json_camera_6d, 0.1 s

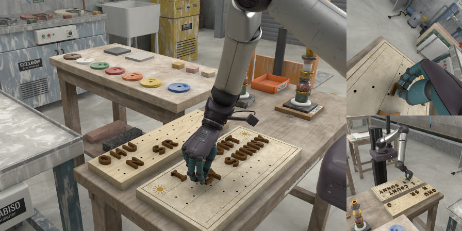R 77 167 916, -1 91 42, -66 32 -68, 4, tips 15 37 124, 24 56 125, 6 56 125, -10 42 56, -22 41 51. Base. Camera 601, 1 -90 -43
{"arm": {"position": [0.077, 0.167, 0.916], "rotation": [0.754, 0.285, -0.592, -0.657, 0.315, -0.685], "gripper": 0.004, "thumb": [0.015, 0.037, 0.124], "index": [0.024, 0.056, 0.125], "middle": [0.006, 0.056, 0.125], "ring": [-0.010, 0.042, 0.056], "little": [-0.022, 0.041, 0.051]}, "base": [0.000, 0.000, 0.000]}

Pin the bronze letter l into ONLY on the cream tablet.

{"arm": {"position": [0.077, 0.173, 0.919], "rotation": [0.756, 0.284, -0.589, -0.654, 0.316, -0.687], "gripper": 0.000, "thumb": [0.016, 0.049, 0.121], "index": [0.023, 0.051, 0.123], "middle": [0.006, 0.051, 0.123], "ring": [-0.010, 0.041, 0.057], "little": [-0.021, 0.041, 0.051]}, "base": [0.000, 0.000, 0.000]}
